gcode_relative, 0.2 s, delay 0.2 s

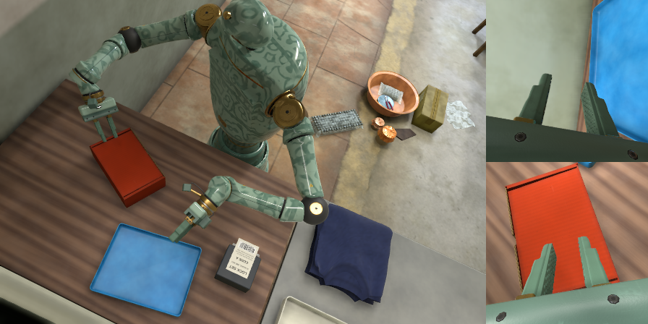R 591 -76 167, 6 67 -74, 100 -6 3, 28. L 584 349 168, 93 19 -32, -31 -6 -95, 36. Base. Camera 746 609 1226, -41 -30 -86, -80 58 18

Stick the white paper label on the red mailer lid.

T1 G91 G1 X0.6 Y0.0 Z-0.4
T2 G91 G1 X0.3 Y0.0 Z-0.2
M100 (base) -25.3 -10.6 3.3
